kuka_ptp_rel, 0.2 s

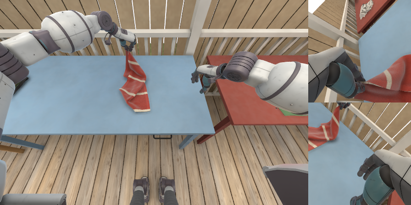R joints 58 69 -58 128 48 -61 42, 570 -253 993, 0 0 -100, 95 31 0, 60, tips 21 18 153, 30 98 154, 6 98 155. L joints 91 39 -84 73 94 -44 -52, 893 175 1011, 36 10 -93, -29 96 -1, 0, tips 21 -47 153, 30 -62 155, 6 -61 154. Torso joints 540. Base. Head 0 58. Camera 134 0 1503, 53 0 -85, 0 -100 0

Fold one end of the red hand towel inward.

R: GRIP(59.7)
L: PTP_REL {A1 -0.54, A2 -0.64, A3 0.53, A4 -1.37, A5 0.98, A6 -0.50, A7 -3.15}
